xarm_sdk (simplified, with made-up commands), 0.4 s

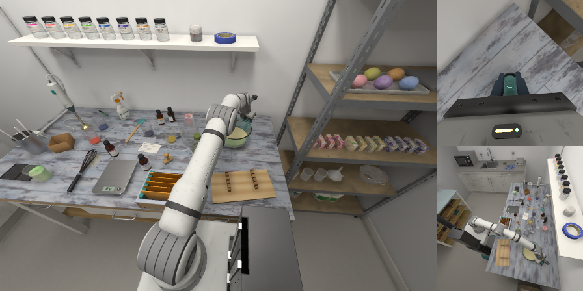R -178 -800 89, -28 -37 -88, -80 60 0, 23. Base. Head -84 47. Camera -68 70 757, 7 -68 -73, -99 -11 0
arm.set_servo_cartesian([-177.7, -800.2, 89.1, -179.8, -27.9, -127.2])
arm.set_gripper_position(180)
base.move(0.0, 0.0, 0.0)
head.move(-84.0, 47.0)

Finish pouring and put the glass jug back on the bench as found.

arm.set_servo_cartesian([-144.9, -819.4, 91.1, -179.3, -27.6, -112.3])
arm.set_gripper_position(3)
base.move(-0.2, 0.0, 0.0)
